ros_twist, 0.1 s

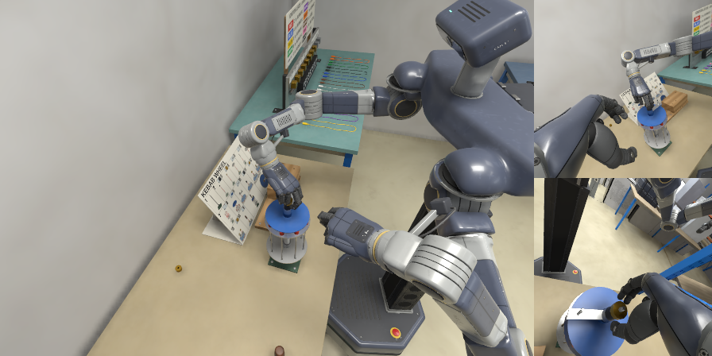R 452 58 1069, -1 0 -100, -76 65 0, 37, tips 15 21 124, 24 73 125, 6 73 125, -10 40 66, -22 39 59. L 333 291 1237, 0 -42 -91, -79 55 -25, 50, tips 14 -14 124, 24 -79 126, 6 -80 125, -10 -40 66, -21 -39 60. Base. Camera 460 648 1753, 6 -71 -71, -100 -5 -4

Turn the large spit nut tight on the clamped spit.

right_twist: {linear: {x: 0.002, y: 0.005, z: -0.001}, angular: {x: 0.00, y: 0.00, z: 0.00}}
right_gripper: {position: 0.030}
right_thumb: {thumb_x: -0.001, thumb_y: 0.025, thumb_z: 0.000}
right_index: {index_x: 0.000, index_y: -0.020, index_z: 0.000}
right_middle: {middle_x: 0.000, middle_y: -0.025, middle_z: 0.000}
right_ring: {ring_x: 0.000, ring_y: 0.000, ring_z: 0.000}
right_little: {little_x: 0.000, little_y: 0.000, little_z: 0.000}
left_twist: {linear: {x: 0.003, y: 0.006, z: -0.002}, angular: {x: 0.00, y: 0.00, z: 0.00}}
left_gripper: {position: 0.050}
left_thumb: {thumb_x: 0.000, thumb_y: 0.000, thumb_z: 0.000}
left_index: {index_x: 0.000, index_y: 0.000, index_z: 0.000}
left_middle: {middle_x: 0.000, middle_y: 0.000, middle_z: 0.000}
left_ring: {ring_x: 0.000, ring_y: 0.000, ring_z: 0.000}
left_little: {little_x: 0.000, little_y: 0.000, little_z: 0.000}
cmd_vel: {linear: {x: 0.000, y: 0.000}, angular: {z: 0.00}}
